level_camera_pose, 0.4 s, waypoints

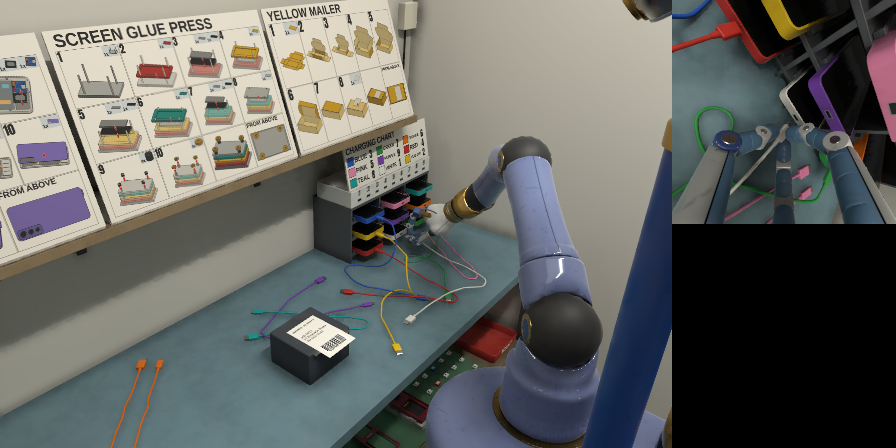R 213 718 1362, -56 68 47, 34 -33 88, 10, tips 0 -15 146, 9 5 144, -12 6 147. Base. Camera 759, 0 45 89, 100 0 0
R553680590444568547534467588010t500500500i500500500m500500500 B500500500

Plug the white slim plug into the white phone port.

R552679591443568547534467588000t500504498i500501500m504495498
